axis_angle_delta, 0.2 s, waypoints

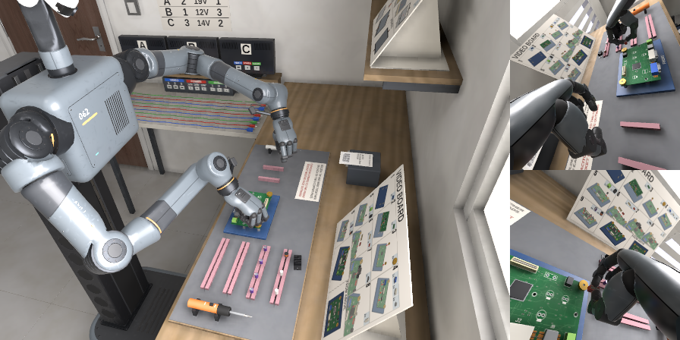R 501 25 865, 0 0 -100, 96 -27 0, 0, tips 17 36 107, 25 56 109, 6 44 65, -13 41 58. L 537 312 913, 0 0 -100, -55 83 0, 16, tips 17 -23 108, 26 -69 109, 6 -44 75, -13 -40 66. Base. Camera 752 -691 1653, -24 75 -61, 96 26 -6

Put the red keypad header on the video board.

right position: 0.8 4.4 -0.1; rotation: -0.02 0.02 -1.00 0.5; thumb: 0.1 0.7 -0.3; index: -0.1 -0.6 -0.3; middle: 0.0 0.1 -0.2; ring: 0.0 0.0 0.0
left position: 0.0 0.0 0.0; gripper: 1.6; thumb: 0.0 -0.1 0.0; index: 0.0 0.0 0.0; middle: 0.0 0.0 -0.1; ring: 0.0 0.0 0.0
base: 0.0 0.0 0.0
